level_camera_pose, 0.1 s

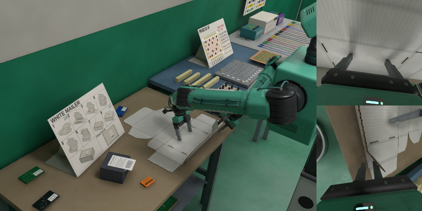R 447 1121 1642, -40 87 28, -72 -49 50, 22. L 251 1134 1574, 31 93 -22, 58 0 81, 100. Base. Camera 1152, 5 52 85, 100 -9 0
R612780660460587528428451550022 L563784643531593478558500581100 B500500500

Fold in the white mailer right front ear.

R609779658463589526427455551040 L563785643531592478558500581100
